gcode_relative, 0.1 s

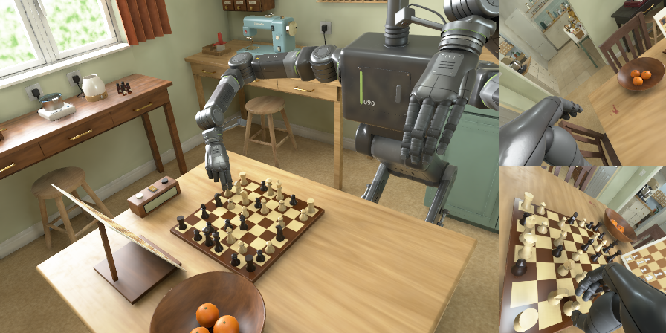R 446 -358 809, 0 0 -100, 64 77 0, 21, tips 15 29 124, 24 65 125, 6 65 125, -10 42 58, -22 40 53. L 520 260 1180, 0 0 -100, -100 0 0, 96, tips 15 12 123, 21 -106 124, 4 -106 125, -13 -107 122, -28 -104 102. Base. Camera 1093 433 1496, -59 -61 -53, -66 74 -12

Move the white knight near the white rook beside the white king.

T1 G91 G1 X-4.8 Y3.6 Z5.6 A-0.4 B0.2 C3.0 S21.7
T1 M100 (ring) 0.1 0.1 -1.4
